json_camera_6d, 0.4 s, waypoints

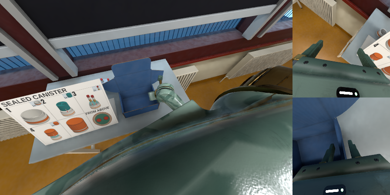R 56 -17 644, -14 1 99, 96 -24 14, 43. L -658 281 361, -47 -8 88, 72 -61 33, 110. Base. Camera 1477, 0 -49 -87
{"right": {"position": [0.056, -0.017, 0.644], "rotation": [-0.241, -0.970, -0.026, 0.960, -0.242, 0.138], "gripper": 0.043}, "left": {"position": [-0.658, 0.281, 0.361], "rotation": [-0.511, -0.790, -0.339, 0.722, -0.608, 0.331], "gripper": 0.110}, "base": [0.000, 0.000, 0.000]}

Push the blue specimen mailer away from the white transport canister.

{"right": {"position": [0.057, -0.017, 0.644], "rotation": [-0.241, -0.970, -0.025, 0.960, -0.242, 0.139], "gripper": 0.009}, "left": {"position": [-0.658, 0.281, 0.360], "rotation": [-0.511, -0.790, -0.339, 0.722, -0.608, 0.331], "gripper": 0.110}, "base": [0.000, 0.000, 0.000]}
